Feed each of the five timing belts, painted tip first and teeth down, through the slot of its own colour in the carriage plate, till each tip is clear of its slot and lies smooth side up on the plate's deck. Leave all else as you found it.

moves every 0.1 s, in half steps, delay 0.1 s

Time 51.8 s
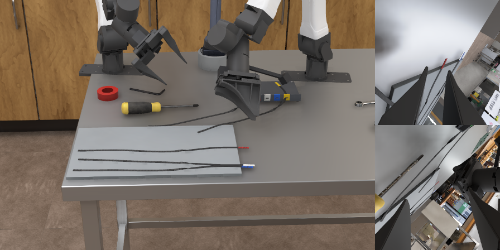C529 R492665629572543445567436538075 L537678582491560421509421439025

L478522431488540477500
L482520445491524486500
L487514461
L491508475
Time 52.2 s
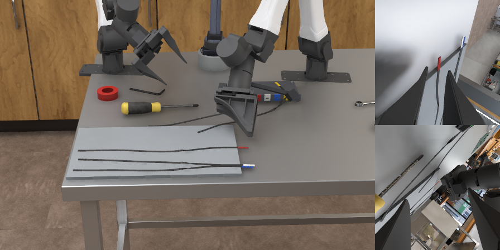C529 R492665629572543445567436538075 L534682570480556420486417446025

L496502486
hold
hold
L499506494500502500489
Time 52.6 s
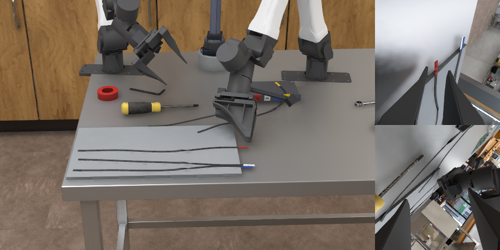C529 R492665629572543445567436538075 L533682568480556420486417446025

L498510489
L499512487500500500500
L498512485
L497510483
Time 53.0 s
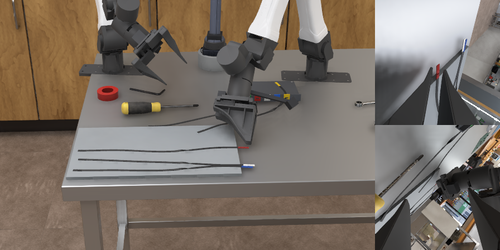C529 R492665629572543445567436538075 L533684566480556420486417446014

L496508482
L497504481499500498500
L497502481
L497502483
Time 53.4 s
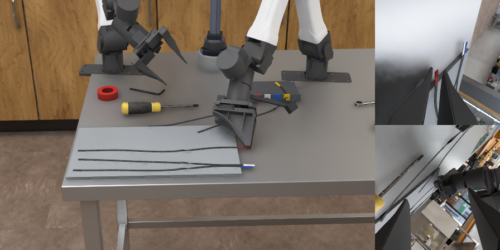C529 R492665629572543445567436538075 L533685563480556419485417446014

L499502487
L498502489
L497500492
L499500494
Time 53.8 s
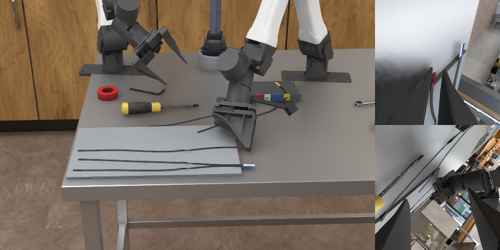C529 R492665629572543445567436538075 L532685562480556419485417446014

L500502496
hold
L499504498502500499486
hold
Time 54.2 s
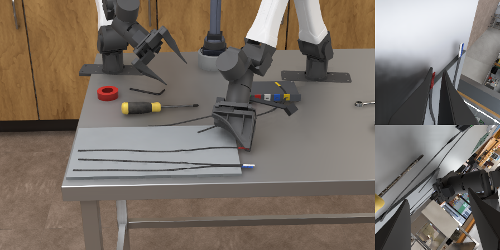C529 R492665629572543445567436538075 L532685562480556419485417446007

hold
hold
hold
hold
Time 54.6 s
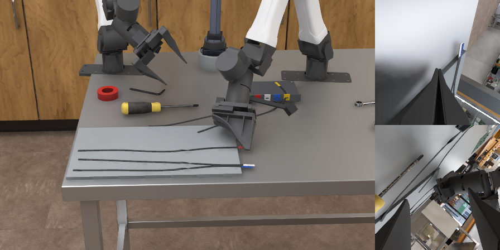C529 R492665629572543445567436538075 L532685561481556419485417446001

hold
L502494496500500500500
L507486496
L518480496509490499500
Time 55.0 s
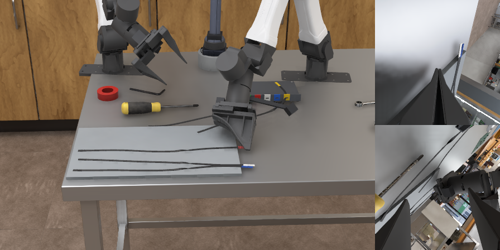C529 R492665629572543445567436538075 L533685561481556420485417446001

L531476500521480499500
L540480508535468499500
L547490518547460499500
L548494531552454500500
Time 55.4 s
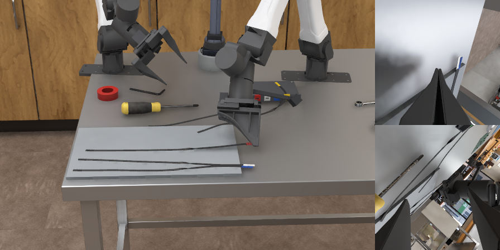C529 R492665629572543445567436538075 L539683563494572431495431428001

L544494541553452502500
L536498550554454506500
L530502555553454509500
L522502562553452514500
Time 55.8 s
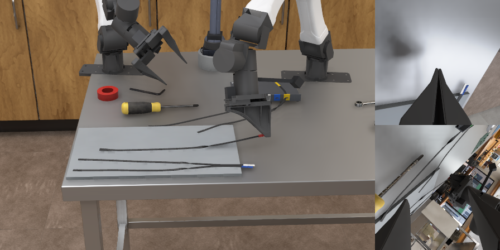C529 R492665629572543445567436538075 L546682571507591460521459411001

L514502564551452517500
L508500566550452523500
L505500565548454524500
L501502566546454528500
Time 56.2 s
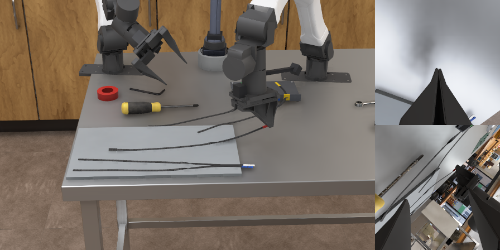C529 R492665629572543445567436538075 L548682584501600493551494414001

L497502563542454533500
L493504561540454537500
L492504562536454539500
L491502560533454541500
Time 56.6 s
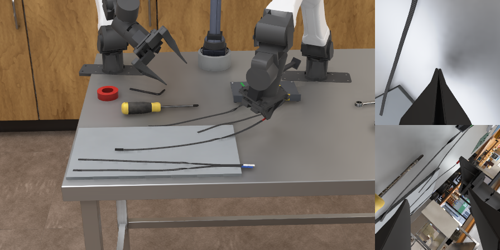C529 R492665629572543445567436538075 L547683595477596517571528436001

L490498559529454543500
L491498557525454548500
L491500557523456547500
L490504567519460545500
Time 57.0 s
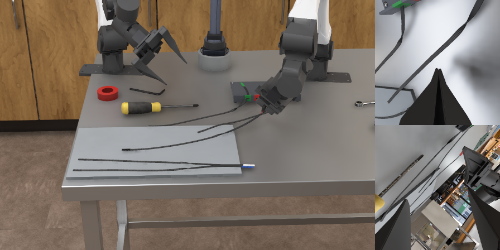C529 R492665629572543445567436538075 L545684606445581521573558465001

L490506575516466540500
L493510564510478527500
L494512544
L497512521
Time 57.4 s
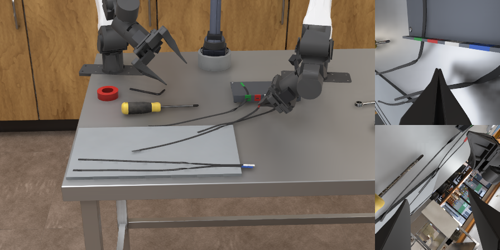C529 R492665629572543445567436538075 L544686617429568516565573480001

L499510510503498501512
hold
hold
hold
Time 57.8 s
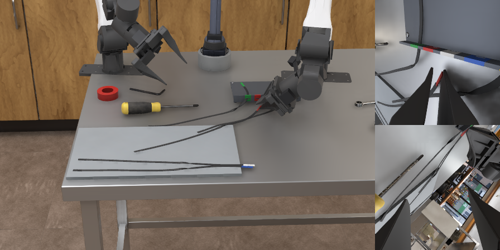C529 R492665629572543445567436538075 L544687618428568516565573481013

L499500503
L504492500500500500500
L508484497497502499500
L510480494495504492500
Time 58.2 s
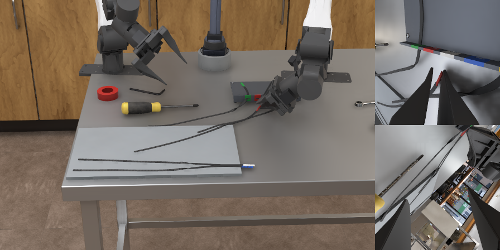C529 R492665629572543445567436538075 L544686618429568516566573481013

L508480490490506480503
L501486487484510463500
L493492488478516450500
L487498491476518439500
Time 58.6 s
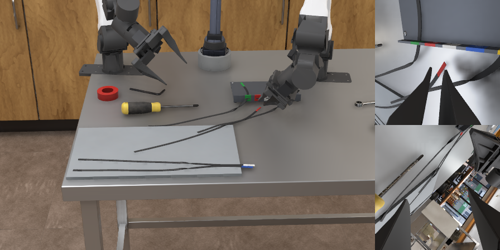C529 R492665629572543445567436538075 L545684617446583514578556471016

L490500492475518438500
L490498492475518438500
L492498491477518441500
L494498494482514452500
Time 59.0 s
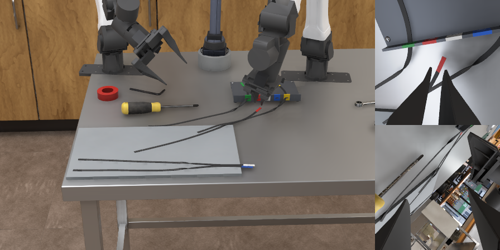C529 R492665628571543445567436538075 L543684615479598505587521456016

L496498498489510467500
L497498499494506483500
hold
L497500499
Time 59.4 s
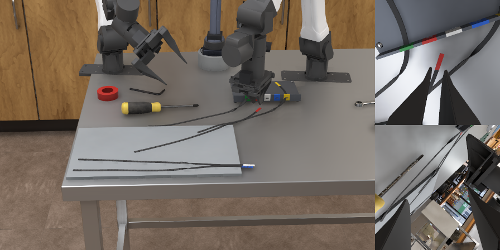C529 R492665629572543445567436538075 L543684615499600499586501450016

hold
L498502497
L496506493499504498500
L495514492499508498500
L495522489500512500500
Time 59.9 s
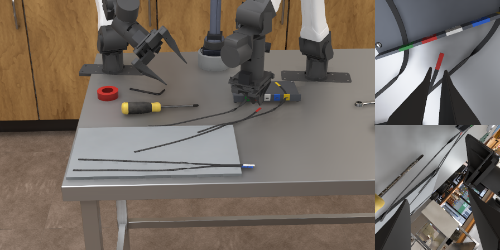C529 R492665629572543445567436538075 L542685614499600499586500448016

L493526488500512500500
L496526493
L501522497
L501516502
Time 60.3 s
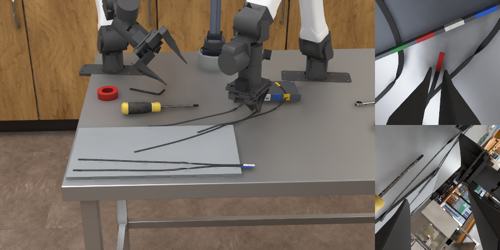C529 R492665629572543445567436538075 L542689613499600499583500444016

L503512501502502499500
L501514502502502499491
hold
hold
